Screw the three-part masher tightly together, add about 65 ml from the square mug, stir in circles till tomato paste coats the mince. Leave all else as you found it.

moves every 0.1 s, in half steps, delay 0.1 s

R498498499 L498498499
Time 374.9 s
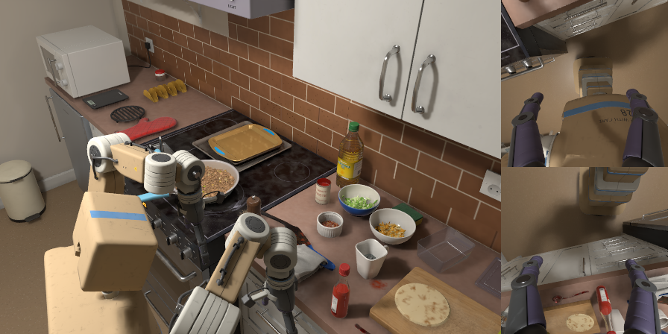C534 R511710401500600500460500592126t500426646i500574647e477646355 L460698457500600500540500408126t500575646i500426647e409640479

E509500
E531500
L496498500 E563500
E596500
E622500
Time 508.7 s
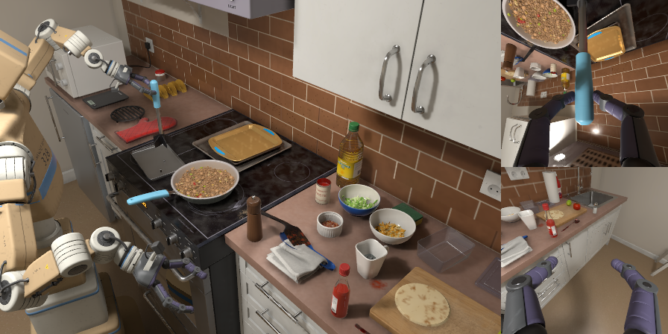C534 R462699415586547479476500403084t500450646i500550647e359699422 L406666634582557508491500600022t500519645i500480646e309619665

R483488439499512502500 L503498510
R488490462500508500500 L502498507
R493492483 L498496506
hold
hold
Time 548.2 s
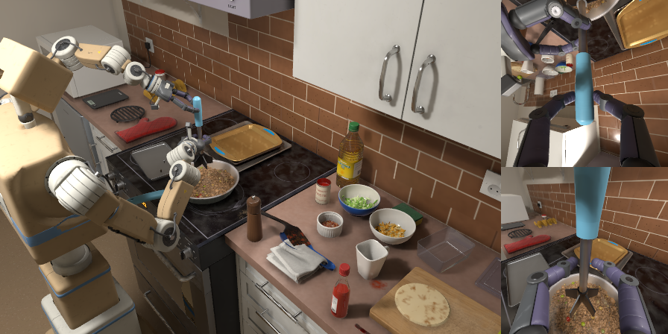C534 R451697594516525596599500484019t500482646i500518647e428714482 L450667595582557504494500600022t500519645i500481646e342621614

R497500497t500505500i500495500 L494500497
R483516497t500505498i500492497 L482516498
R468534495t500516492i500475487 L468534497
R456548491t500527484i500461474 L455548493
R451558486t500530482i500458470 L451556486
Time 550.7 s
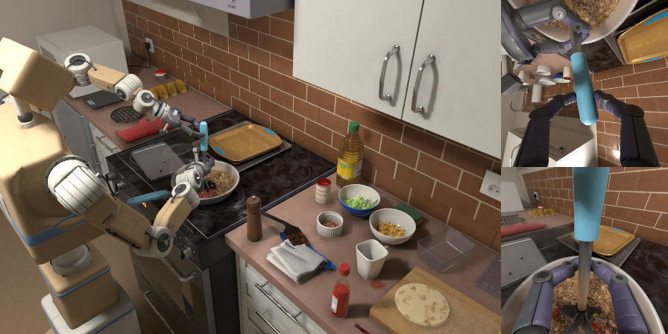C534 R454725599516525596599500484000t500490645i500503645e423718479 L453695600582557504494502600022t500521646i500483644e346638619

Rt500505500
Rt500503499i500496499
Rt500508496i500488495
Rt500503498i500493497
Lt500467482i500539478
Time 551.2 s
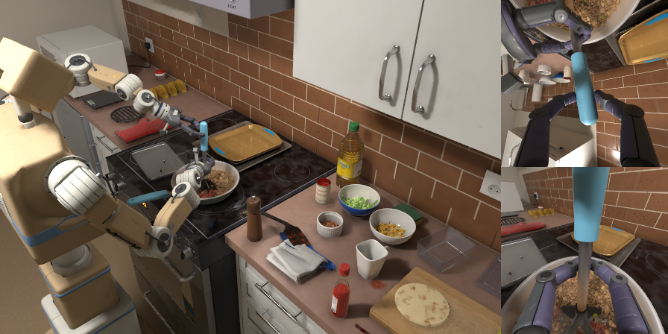C534 R454725599516525596599500484000t500492646i500505647e423718479 L453695600582557503494503600022t500521646i500483644e346638619

Ri500495498
hold
hold
hold
Ri500496498
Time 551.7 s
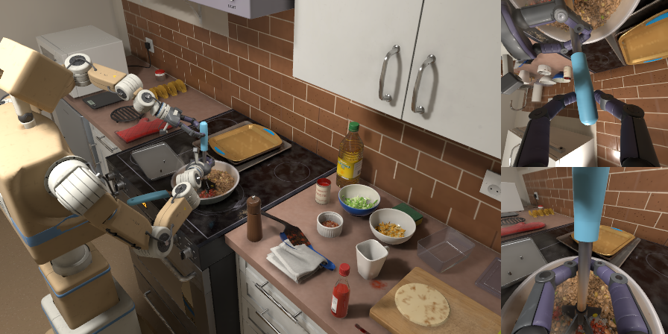C534 R454725599516525596599500484000t500491646i500504647e423718479 L453695600582557503494503600022t500521646i500482644e346638619

Rt500502499i500497498 L497498497
Rt500495500i500505500 L496498493
R499496499t500487500i500515500 L495496488
R499492499t500484500i500520501 L493492484504500499500
R497486497t500489500 L494484481
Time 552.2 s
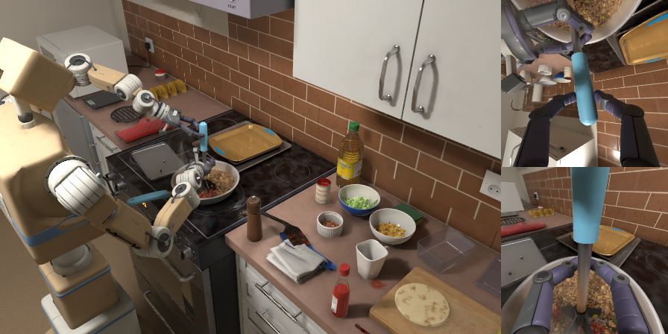C534 R454725599516525596599500484007t500486646i500509646e424718479 L452695599582557503495503600022t500521646i500482644e346638619

R496478493i500509500 L494478479
R495474486i500503500 L494474479503500500500
R492470480 L494468481503500500500
R490466471i500499500 L493464484503500500500
R490466469 L495464488i500542476
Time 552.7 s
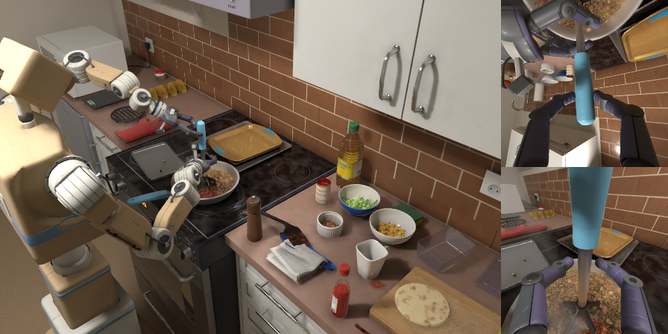C534 R453719597516525596599500484033t500475646i500525647e424718477 L451689594582557504494501600022t500519645i500481645e346634617

R490470471 L497468491
R491476478 L497476494
R493484487 L496482498
R497490494
hold
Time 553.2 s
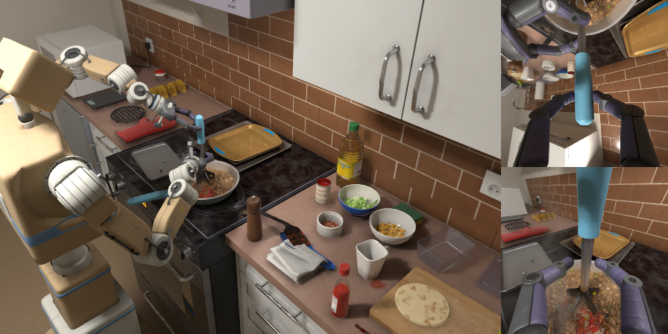C534 R451713590516525596599500484032t500475646i500524647e424719473 L451683592582557505494500600022t500519645i500480646e346630616

hold
L499496499
hold
hold
hold
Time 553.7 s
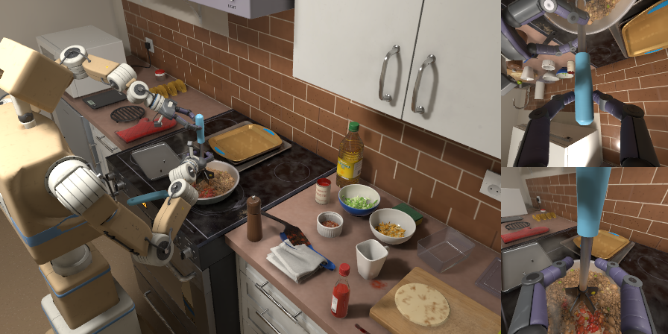C534 R451713590516525596599500484032t500475646i500524647e424719473 L451682592582557505494500600022t500519645i500480646e346630616

hold
hold
hold
hold
hold
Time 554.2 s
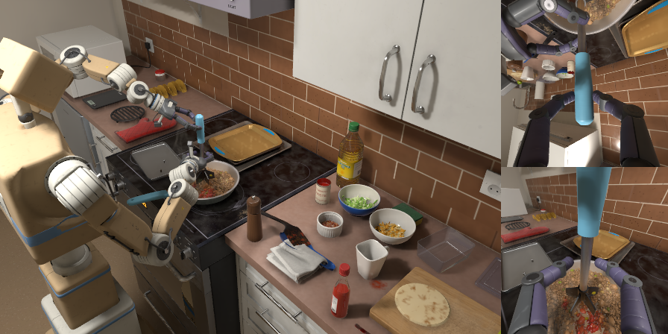C534 R451713590516525596599500484032t500475646i500524647e424719473 L451682592582557505494500600022t500519645i500480646e346630616

hold
hold
hold
hold
Lt500470484i500544474
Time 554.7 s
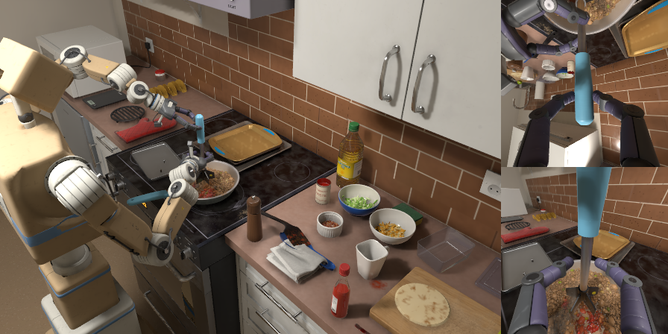C534 R451713590516525596599500484032t500475646i500524647e424719473 L451682592582557505494500600022t500519645i500480646e346630616

hold
hold
hold
hold
hold
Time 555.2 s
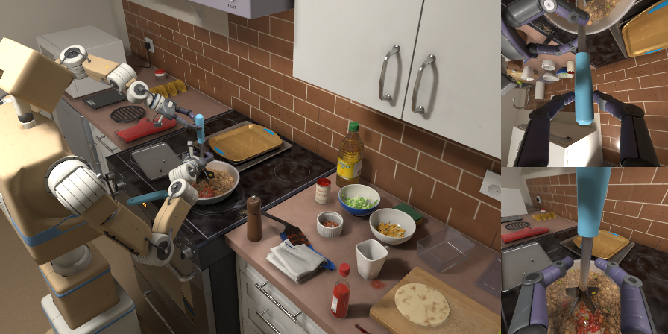C534 R451713590516525596599500484032t500475646i500524647e424719473 L451682592582557505494500600022t500519645i500480646e346630616

hold
hold
hold
hold
hold
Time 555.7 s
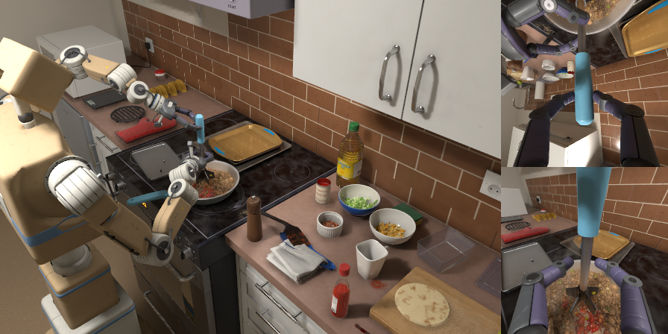C534 R451713590516525596599500484032t500475646i500524647e424719473 L451682592582557505494500600022t500519645i500480646e346630616

hold
hold
hold
hold
hold
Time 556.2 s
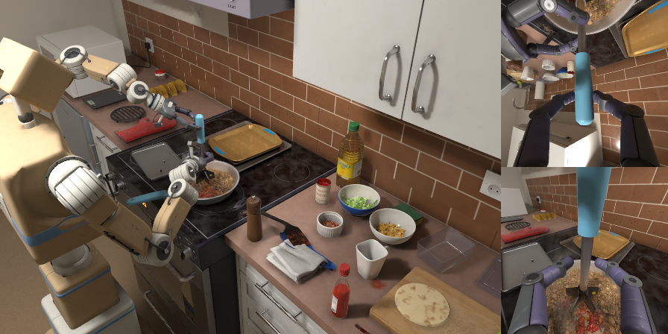C534 R451713590516525596599500484032t500475646i500524647e424719473 L451682592582557505494500600022t500519645i500480646e346630616

hold
hold
hold
hold
hold
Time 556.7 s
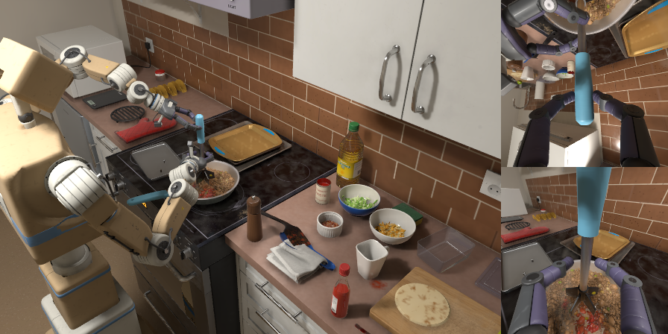C534 R451713590516525596599500484032t500475646i500524647e424719473 L451682592582557505494500600022t500519645i500480646e346630616

hold
hold
hold
hold
hold
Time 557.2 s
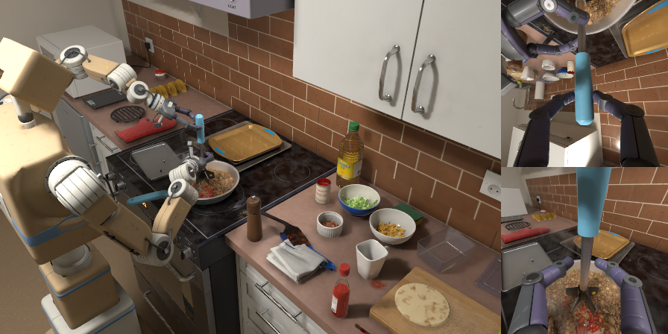C534 R451713590516525596599500484032t500475646i500524647e424719473 L451682592582557505494500600022t500519645i500480646e346630616

hold
hold
hold
hold
hold
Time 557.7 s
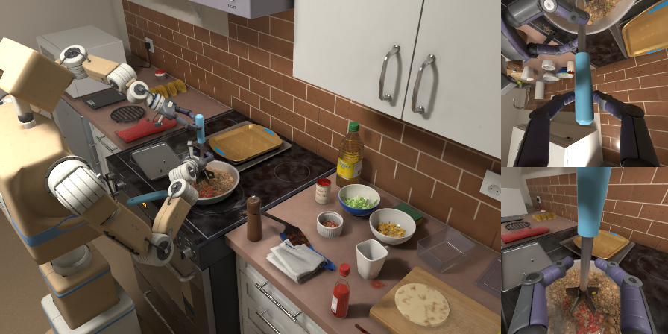C534 R451713590516525596599500484032t500475646i500524647e424719473 L451682592582557505494500600022t500519645i500480646e346630616

hold
Rt500505500i500495500
R500498497i500494500
Rt500505500i500494500
Rt500505500i500494500
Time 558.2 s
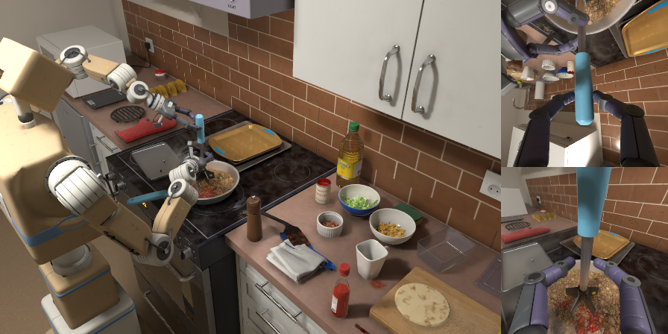C534 R451713590516525596599500484025t500479646i500520647e424719473 L451682592582557505494500600022t500519645i500480646e346630616

R499496499t500505500i500494500
Rt500505500i500494500
Rt500505500i500494500
Rt500506498i500490496
Rt500517491i500473485
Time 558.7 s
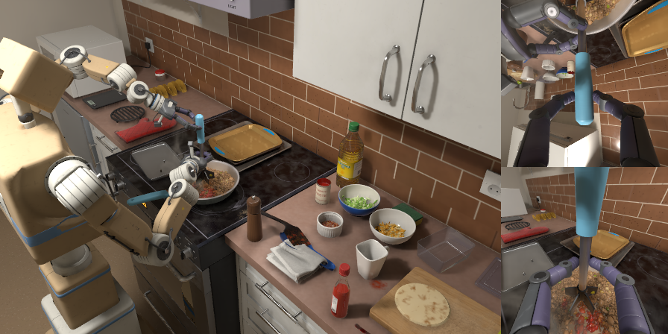C534 R452713590516525596599501484013t500485647i500514648e425719473 L451682592582557505494500600022t500519645i500480646e346630616

R493498498t500528484i500460472 L493498498
R475500496t500530482i500458469 L473500495
R454504491t500530482i500457469 L451504491e475490515
R440506479 L438506481
R443510468 L443510468
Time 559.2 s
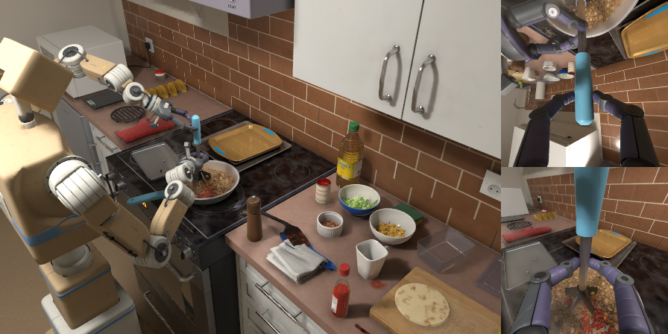C534 R447713589515525596599501484009t500487645i500512646e421721472 L446683592582557505494500600022t500519645i500480646e343628618

R480520455 L482520454
R520530446e512502445 L522530444
R548532455 L547532456
R556530472 L555530471
R554522493 L551522493
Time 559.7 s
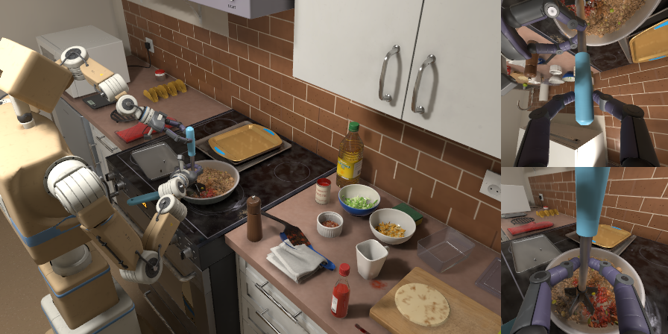C534 R445720578516525596599500484009t500487645i500512646e419723460 L445690581582557505494500600022t500519645i500480646e349631613

R551514510 L549516512
R547510530 L546510531
R541506547499502499500 L537506548e507516499
R525500559 L522502559e491508511
R505498564 L501498562e482506522
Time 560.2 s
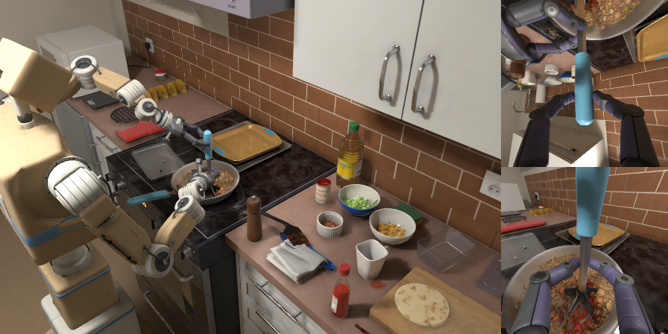C534 R459725583515524596599500484009t500487645i500512646e426720465 L459695585582557505494500600022t500519645i500480646e355637610

R481496562 L478498559e471506533
R463496557 L463498551e463504537
R446496542 L451498538e455496537
R435496527 L440496523e455492534
R432496503 L438496501e459492527
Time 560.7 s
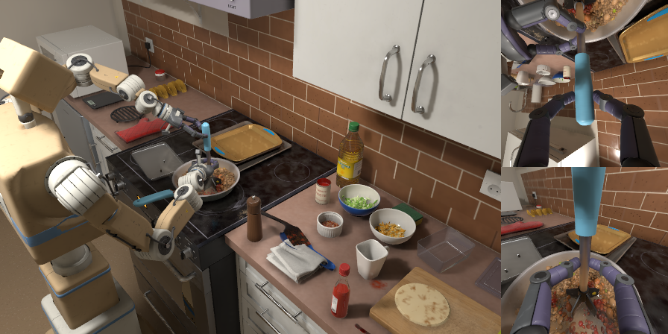C534 R455725597517525595599500483009t500487645i500512646e424718477 L453695600582557504494500600022t500519645i500480646e347637618

R437498479 L444498478e474492516
R456498456 L466498455e499492499
R482496440 L488496440e522492482
R513498438 L515498440e539494469
R539498448 L537498446
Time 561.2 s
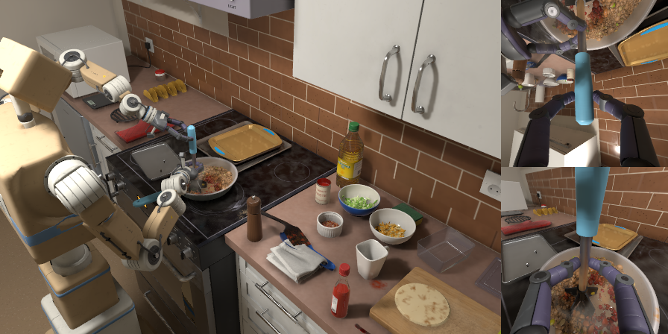C534 R443725590516525595599500483009t500487645i500512646e417723470 L442695593582557504495500600022t500519645i500480646e342634620

R555498468 L555498468
R565496491 L564496492
R564498519 L559498519
R557500540 L549500541
R533498559 L529500560
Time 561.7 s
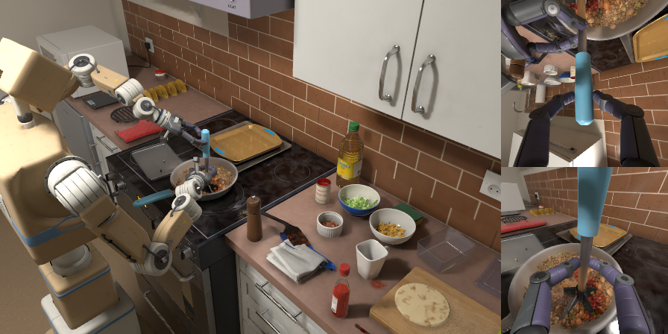C534 R457725585516524596599500484009t500487645i500512646e425720467 L457694587582557505494500600022t500519645i500480646e354636611

R510496570 L505496570e487508518
R479494569 L476494569e468496530
R454494559 L453494558
R434494537 L435496536
R423496511e467512506 L425496513501500499500
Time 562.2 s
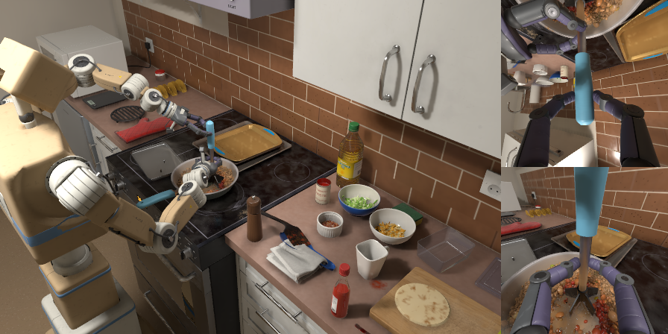C534 R458725602516525596599500483009t500487645i500512646e426715482 L457695604582557504494500600022t500519645i500480646e348637617

R423496485 L426496485
R432498459 L435498457
R457498436 L458498435
R480498423 L483498423e528484477
R511498421 L514498421
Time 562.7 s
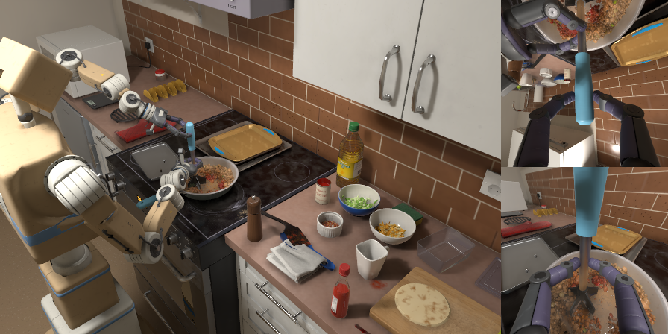C534 R441725596517525595599500483009t500487645i500512646e416722474 L439695598583556505495500600022t500519645i500480646e338635624

R536498428 L539498428
R560498450 L561498451
R577498472 L574498477
R583498504 L578498507e542516463
R575500534 L569500536e529518476
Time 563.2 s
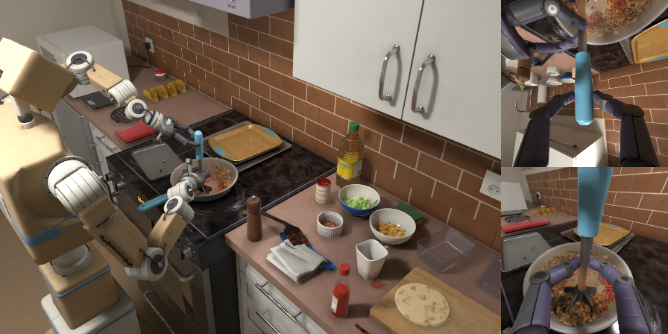C534 R452724581516524596599500484009t500487645i500512646e423721462 L452694583582557505494500600022t500519645i500480646e352635612

R556498560 L550500563
R530498579 L524498579
R494494585 L490494586
R462494577e491482566 L460494578
R433494554 L434494556
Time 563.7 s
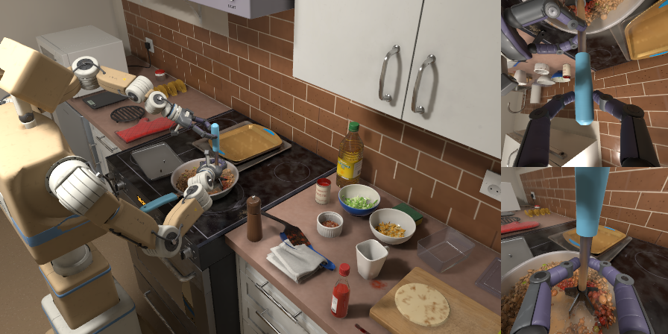C534 R463725598516524596599500484009t500487645i500512646e429714479 L463695600582557505495500600022t500519645i500480646e353638613

R422496534 L422496534e439490546
R446496515 L447496514
R479496504
hold
R500498497 L503498497
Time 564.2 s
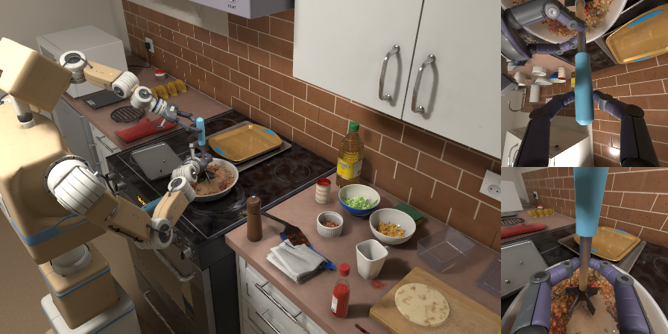C534 R450725607516525595599499483009t500487645i500512646e423715485 L449694609583556504495500600022t500519645i500480646e341637622

hold
hold
hold
hold
hold
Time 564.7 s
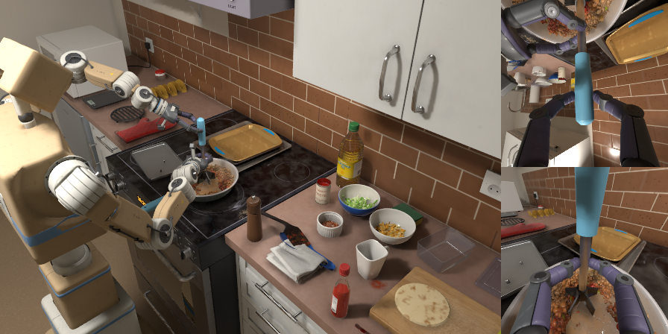C534 R450725607516525596599500483009t500487645i500512646e423715485 L449695609582557505495500600022t500519645i500480646e341636622

hold
hold
hold
hold
hold
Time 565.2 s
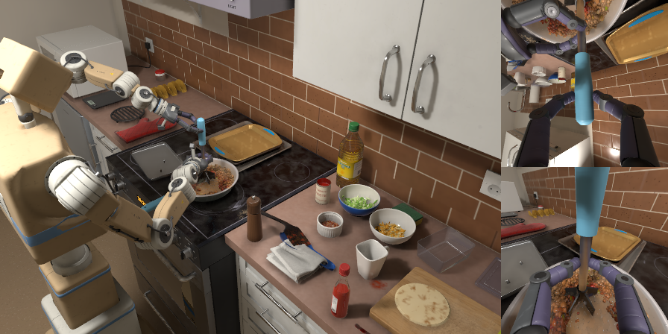C534 R450725607516525596599500483009t500487645i500512646e423715485 L449695609582557505495500600022t500519645i500480646e341636622

hold
hold
Lt500471485i500544473
hold
hold
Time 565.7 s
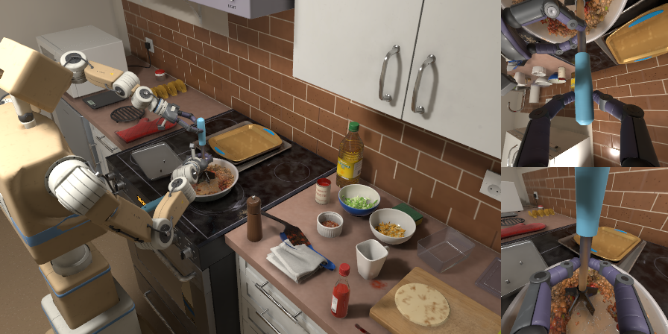C534 R450725607516525596599500483009t500487645i500512646e423715485 L450695609582557505495500600022t500519645i500480646e341636622

hold
hold
hold
R527496494 L527496491
R554496485 L554496485
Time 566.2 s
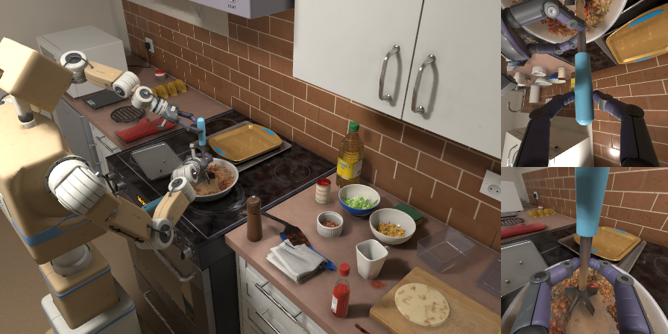C534 R450725607516525596599500483009t500487645i500512646e423715485 L450695609582557505495500600022t500519645i500480646e341636622

R561498465 L559498464
R549498444 L546498441
R522496424 L520494424
R494496418 L492494418e524490473
R463496428 L460496428e505484490
